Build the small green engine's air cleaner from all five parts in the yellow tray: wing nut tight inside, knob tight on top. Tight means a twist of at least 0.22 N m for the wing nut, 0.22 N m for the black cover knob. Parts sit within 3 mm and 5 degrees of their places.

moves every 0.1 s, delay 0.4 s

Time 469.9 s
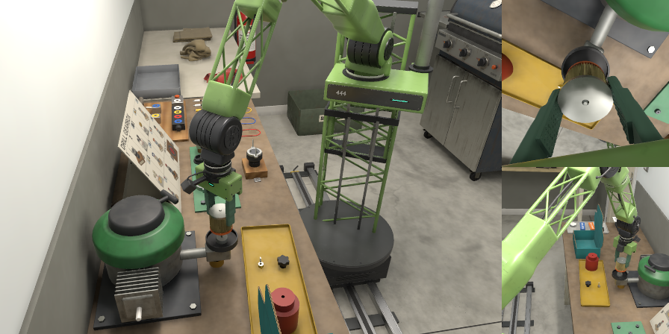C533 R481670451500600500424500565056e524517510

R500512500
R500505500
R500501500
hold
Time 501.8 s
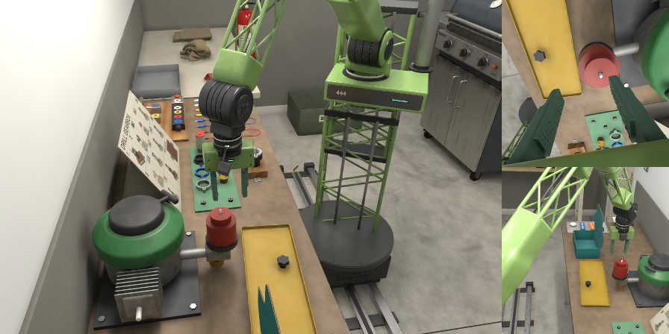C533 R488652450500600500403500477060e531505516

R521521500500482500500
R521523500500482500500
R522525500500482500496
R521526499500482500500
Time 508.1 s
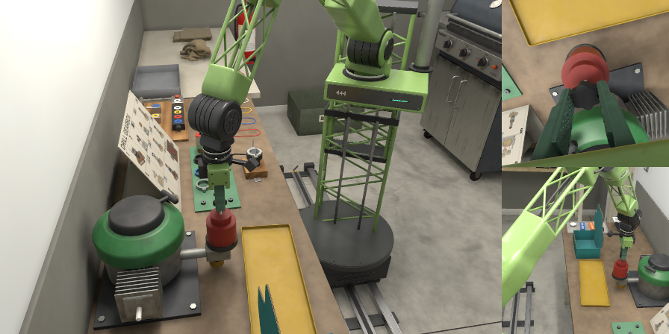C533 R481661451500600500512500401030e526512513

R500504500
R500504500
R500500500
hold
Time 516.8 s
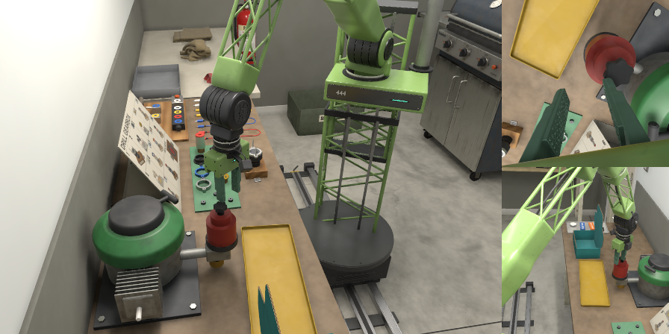C533 R487660460500600499435499424044e528505518

R473501500
R485503502
R497505500
R500510500
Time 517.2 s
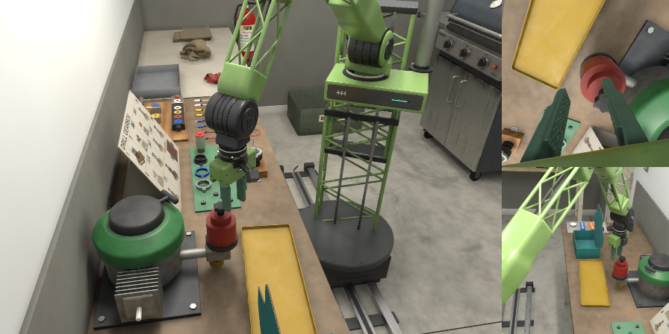C533 R488660450500600500435500424043e530509513

R499510501
R499505500
hold
R500500500
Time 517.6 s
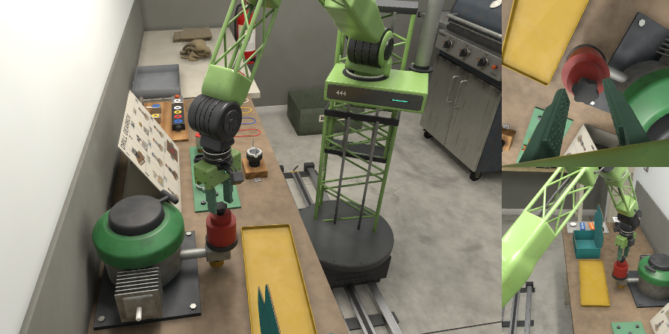C533 R481661450500600500435500424044e526512513

R500500500500500500460
R500500500500501500460
R500500500500502500460
R500501500500512500468
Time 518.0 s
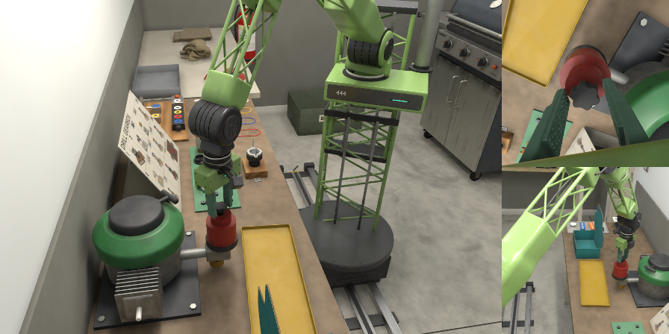C533 R481664451500600500435500424044e525514512

R500500500500527500500
R500500500500536500500
R500500500500539500500
R500500500500533500500
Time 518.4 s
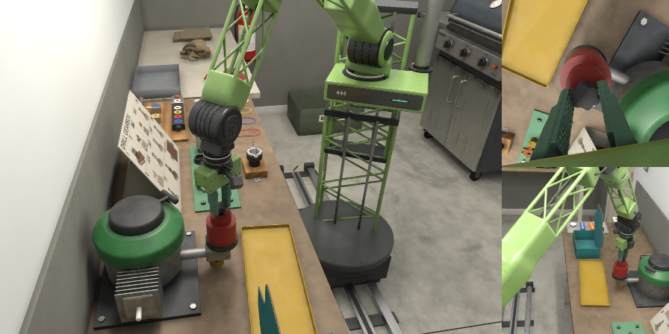C533 R481664451500600500434500425031e525513512

R500500500500523500500
R500500500500491500500
hold
hold
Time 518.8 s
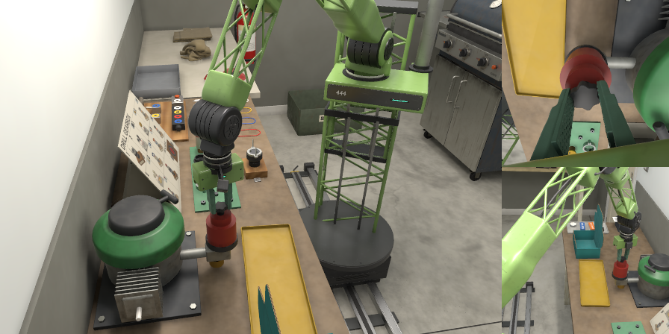C533 R481664451500600500407500463030e525513512

hold
hold
R500500500500510500500
R500500500500520500500
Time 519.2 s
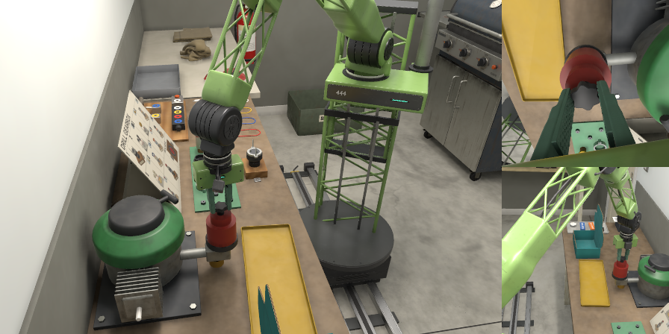C533 R481664451500600500406500466030e525513512

R500500500500517500500
hold
hold
R500500500500503500512
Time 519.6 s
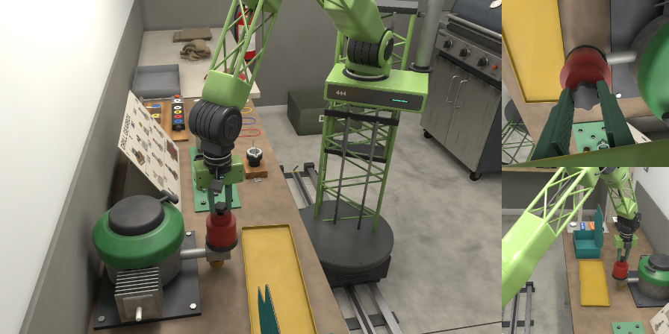C533 R481664451500600500403500474030e525513512

hold
hold
hold
R500499500
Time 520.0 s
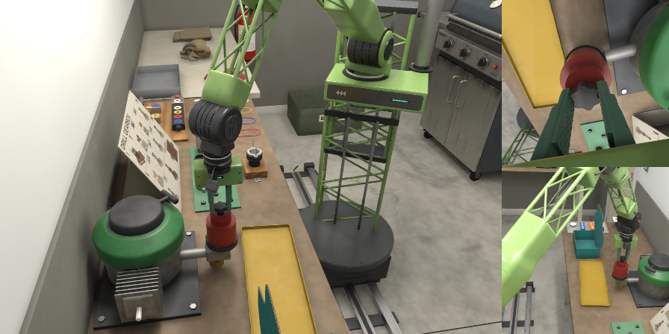C533 R481664451500600500401500483030e525513512

R500492500
R502483500500500500510
R507471501
R513462502500500500526
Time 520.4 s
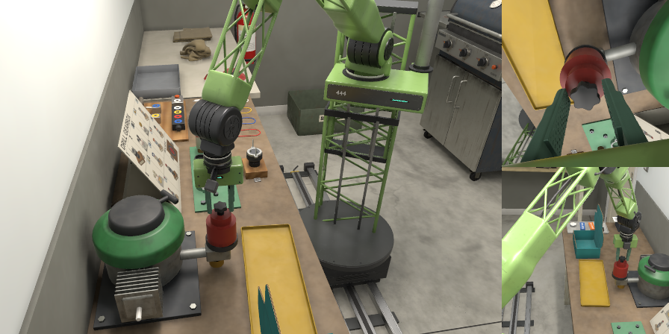C533 R481664451500600500401500486042e525513512

R520460502
R525465502500500500521
R522475501
R516484502
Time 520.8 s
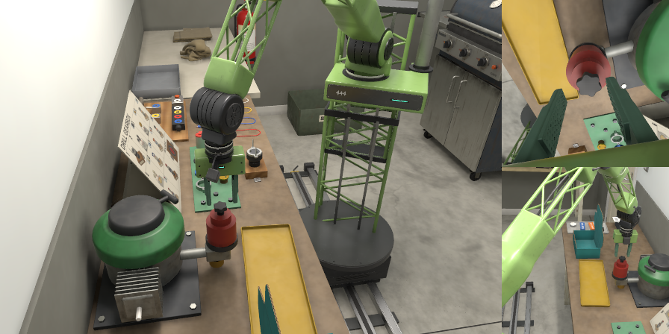C533 R483655451500600500401500486054e528509515

R508493501
hold
hold
hold
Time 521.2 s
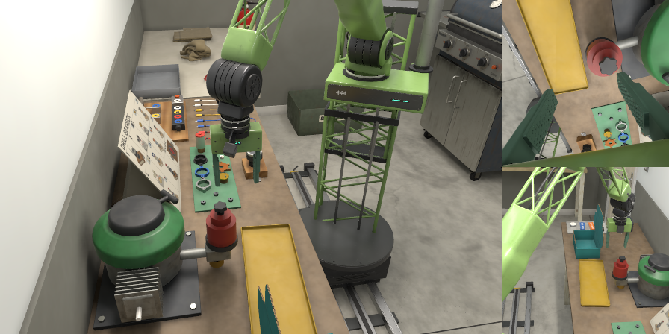C533 R491642451500600499401500486080e537497520

hold
hold
hold
hold
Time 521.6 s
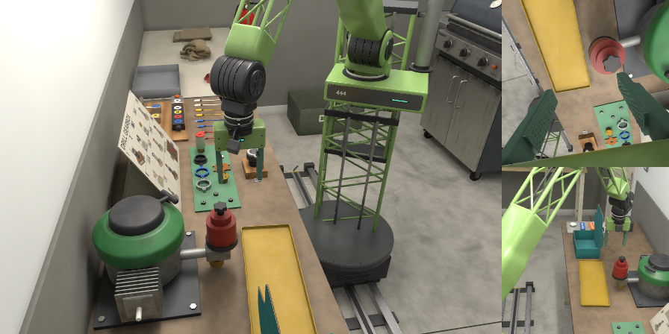C533 R493640452500600500401500486080e538495521

hold
hold
hold
hold
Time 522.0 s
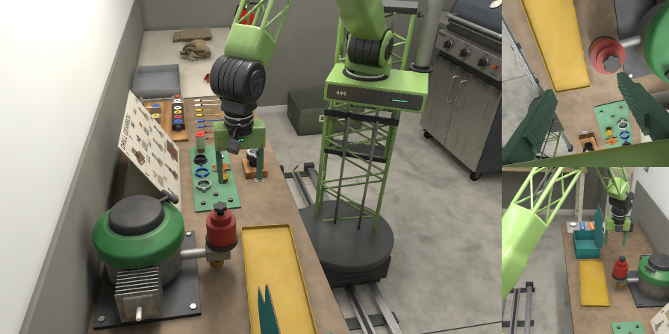C533 R493640452500600500401500486080e538495521

hold
hold
hold
hold
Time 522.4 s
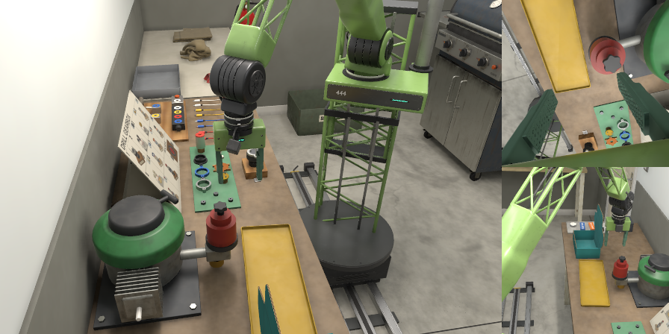C533 R493640452500600500401500486080e538495521

done
